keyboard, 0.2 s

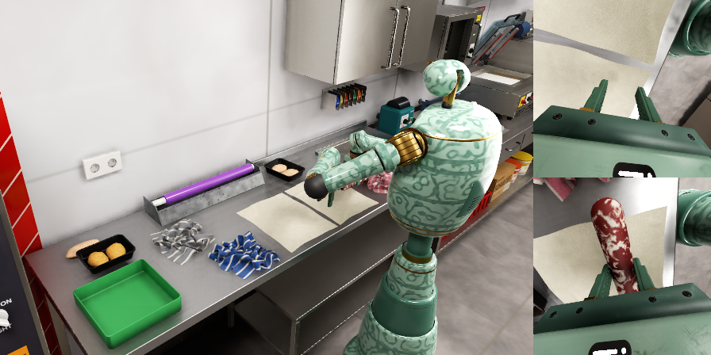R 438 1008 1822, 0 100 -1, 66 -1 -75, 37. L 277 1004 1628, 0 100 0, 67 0 -74, 49. Base. Camera 1105, 1 48 88, 100 -3 0

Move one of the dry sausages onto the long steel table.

R> a17 f6 s14 q1 x3
